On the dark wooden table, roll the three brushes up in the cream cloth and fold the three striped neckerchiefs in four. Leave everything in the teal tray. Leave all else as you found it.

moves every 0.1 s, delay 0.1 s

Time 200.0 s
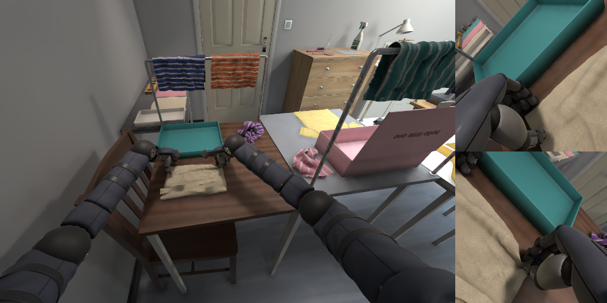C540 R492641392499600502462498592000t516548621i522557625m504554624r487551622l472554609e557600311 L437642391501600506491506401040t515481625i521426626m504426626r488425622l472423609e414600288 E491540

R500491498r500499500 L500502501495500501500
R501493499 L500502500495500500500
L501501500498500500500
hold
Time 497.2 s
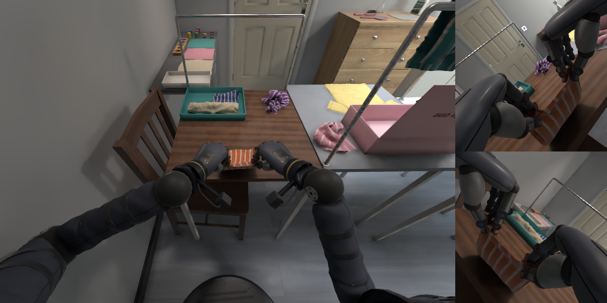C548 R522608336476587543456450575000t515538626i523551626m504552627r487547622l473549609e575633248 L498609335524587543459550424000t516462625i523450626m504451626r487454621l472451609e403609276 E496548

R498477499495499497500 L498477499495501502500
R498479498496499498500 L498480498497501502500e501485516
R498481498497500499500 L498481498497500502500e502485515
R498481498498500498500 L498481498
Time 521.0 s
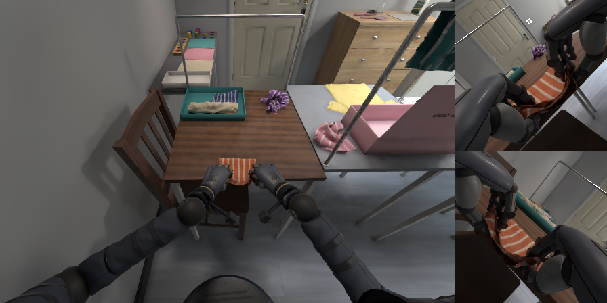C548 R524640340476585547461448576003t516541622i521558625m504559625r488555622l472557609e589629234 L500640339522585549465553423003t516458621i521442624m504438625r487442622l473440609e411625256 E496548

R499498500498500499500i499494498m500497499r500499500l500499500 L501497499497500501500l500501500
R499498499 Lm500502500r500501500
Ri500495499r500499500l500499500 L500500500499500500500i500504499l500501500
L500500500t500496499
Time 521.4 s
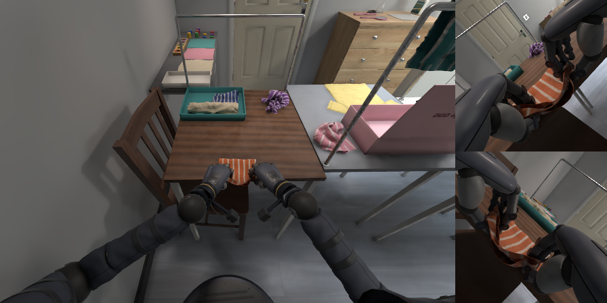C548 R524639340477586545460450577001t516542622i520557624m504557624r488554622l472556609e588629235 L500640339521586546464550421002t516457621i521442624m504439624r487443622l473441609e411624258 E496548

Lm500502499r500501500l500501500
Li499505499
Ri500495498 Lt500495499r500501500l500501500
R500499501t500506498 L500499500m500502500
R499491502 L499491502m500503499r500501500l500501500
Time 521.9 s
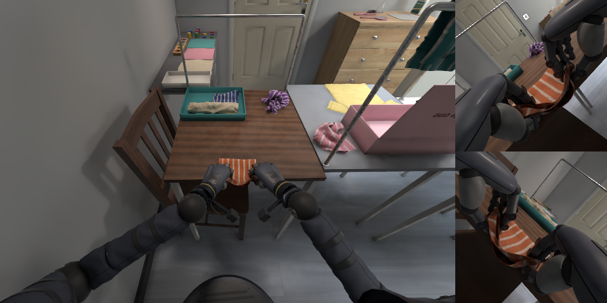C548 R524639340477586545460450577001t516541622i521557625m504557624r488554622l473556609e588629235 L500639339521587546464550421001t516458622i521442625m504440624r487444622l473442609e411624259 E496548

R498482504 L497482504t500494498i500506498r500502500l500501500e495493512
R498477505 L496477505m500503499l500502500
R497477505 L496477505l500501500
R497477505 L497477505
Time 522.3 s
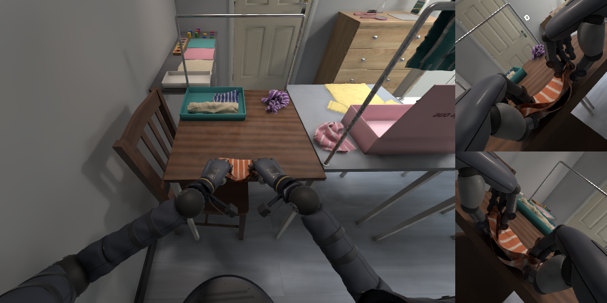C548 R523633341477586545460450577000t516542622i521557625m504557624r488554622l473556609e588629239 L499633340521587546464550421000t516457622i521442625m504441624r487445622l473443609e410622262 E496548

R497477506 L496477506
R496477513 L494478513
R494479521 L492479521501500500500i500507498
R492480525 L491479525
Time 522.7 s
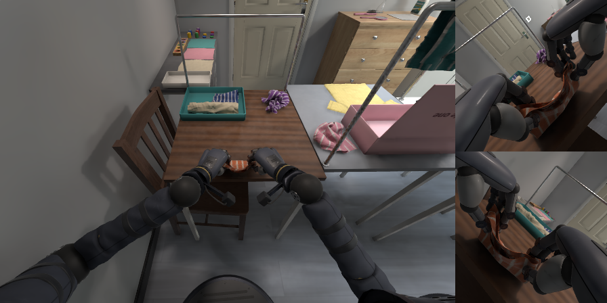C548 R522623345477586545460449577000t516542622i521557625m504557624r488554622l473556609e586629248 L497623344521587546464550421000t516457622i521442625m504441624r487446622l473444609e409618268 E496548

R491479525501500500500 L491479526t500493498
R492478525 L491479525m500503500r500501500l500501500
R492480526501500501500 L491479526501500499500e495483517
R491486532501498501500 L490486532502499499500m500504499e497485516
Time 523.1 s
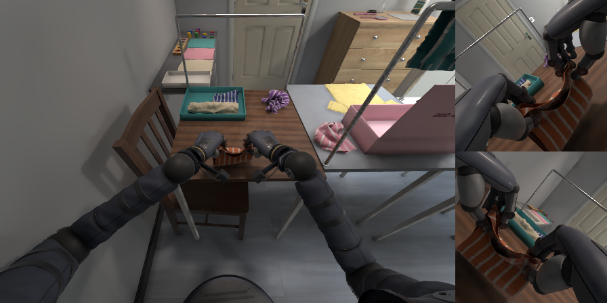C548 R518614355477586545460449576000t516542622i521557625m504557624r488554622l473556609e582628263 L493614355521586546465551421000t516457622i521442625m504441625r487446622l473444609e408612276 E496548

R490493539502497501500 L489494539502498499500t500492497i499508497r500501500l500501500e502488514
R490497543502497501500 L489498542502498499500e505490514
R490497543503497502500 L490497542503498499500r500501500e506490514
R490497543503497502500 L490496542503497499500
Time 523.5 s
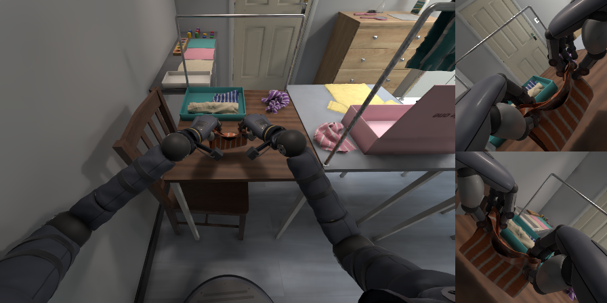C548 R514610371474585546458447574000t516542622i521557625m504557624r488554622l473556609e577623276 L489610371521585549467553422000t516457622i521442625m503442625r487447622l473445609e408606282 E496548

R490497543502497502500 L489496542503497499500
R490497543502498501500l500499500 L489497542
R490497543503498501500 L489498542502498499500
R489497542503497501500 L489497542503497499500
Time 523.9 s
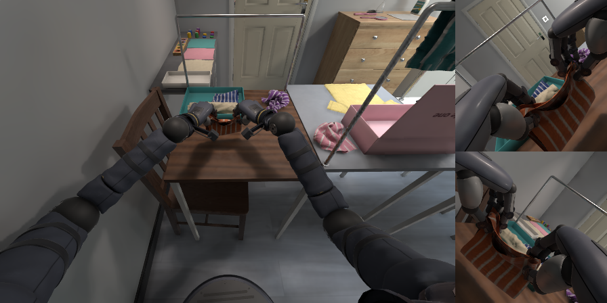C548 R509609390470583547456444571000t516542622i521557625m504557624r488554622l473556609e573616289 L484609389520583552470556423000t516457622i521442625m503442625r487448622l473445609e412601289 E496548

R490497543503497502500 L489497541503497499500
R490497543503497502500 L489496541503497499500
R490498543502497501500 L489497541
R490498541502497501500 L490497540502498500500
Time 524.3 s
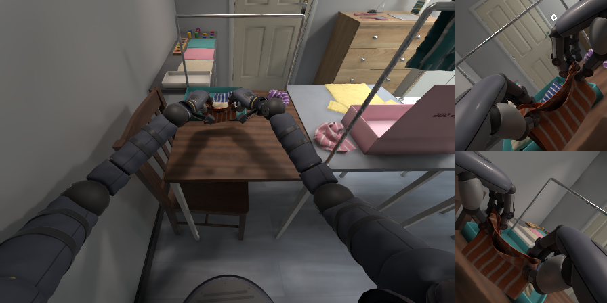C548 R504607409466581549454441566000t516542622i521557625m504557624r488554622l473555609e567605302 L479607408520581556474559424000t516457622i521442625m503442625r487448622l473445609e419595297 E496548

R491497539502498501500 L491497538503498500500
R494498526502499501500 L494498525502498500500
R498499510
Rm500498500r500499500 L500500500
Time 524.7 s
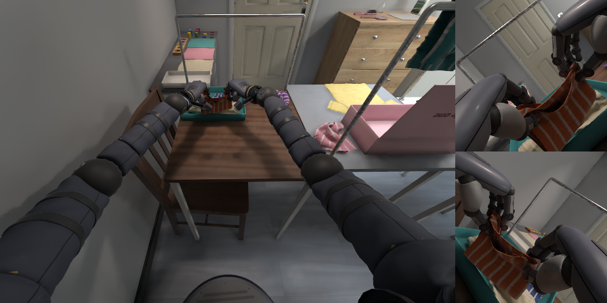C549 R500606424463579549453439564000t516542622i521557625m504557624r488554622l473555609e557590312 L476606423518579559476561425000t516457622i521442625m503442625r487448622l473445609e427586304 E496548

hold
L500500500
hold
hold
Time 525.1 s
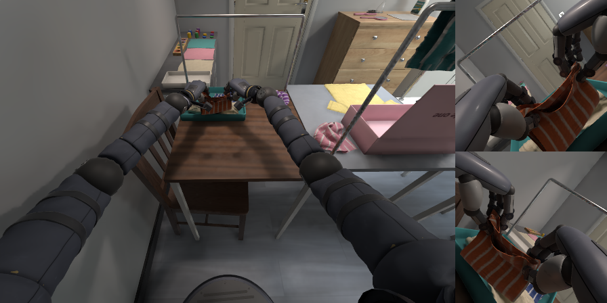C548 R501606424463579549453438563000t516542622i521557625m504556625r488553622l473555609e556590312 L476606423518579559476561425000t516457622i521442625m503442625r487448622l473445609e427586304 E496548

hold
hold
hold
hold
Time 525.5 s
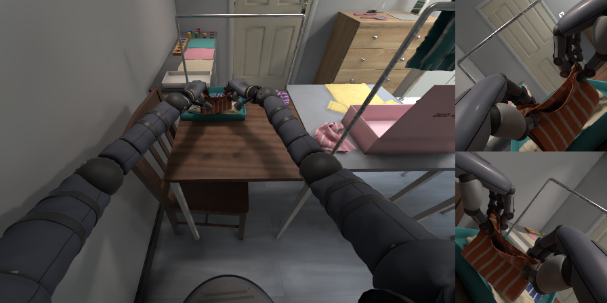C548 R501606424463579549453438563000t516542622i521557625m504556625r488553622l473555609e556590312 L476606423518579559476561425000t516457622i521442625m503442625r487448622l473445609e427586304 E496548

hold
hold
hold
hold
